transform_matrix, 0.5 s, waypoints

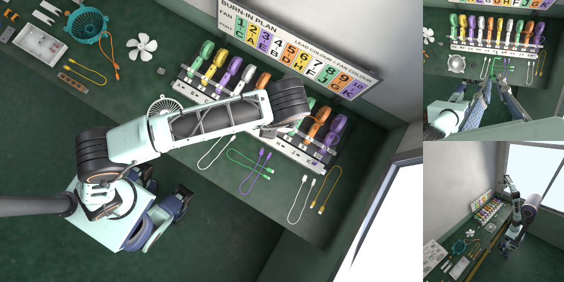R 436 -294 480, 9 8 -99, 37 -93 -4, 15. Base. Camera 204 -298 1232, 16 12 -98, 52 -85 -1
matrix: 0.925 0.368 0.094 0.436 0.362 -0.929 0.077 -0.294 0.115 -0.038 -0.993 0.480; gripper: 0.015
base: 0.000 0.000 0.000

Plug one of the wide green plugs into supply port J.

matrix: 0.395 0.917 0.061 0.371 0.902 -0.399 0.164 -0.361 0.175 -0.009 -0.985 0.458; gripper: 0.000
